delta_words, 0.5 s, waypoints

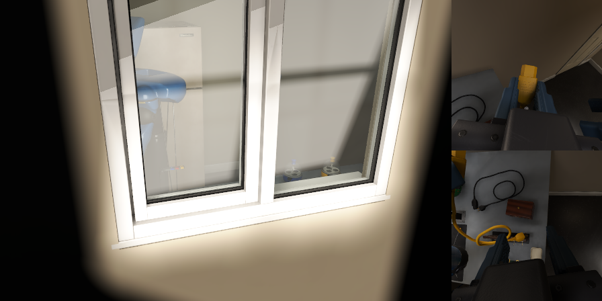R -756 697 1519, 32 86 -39, -86 8 -51, 57. L -624 668 1468, -41 42 -81, -91 -17 37, 26. Base. Camera 1094, 0 39 92, 100 0 0

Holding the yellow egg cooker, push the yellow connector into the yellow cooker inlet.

R right 0 L right 0 tipaway 0 close 26 B500500500
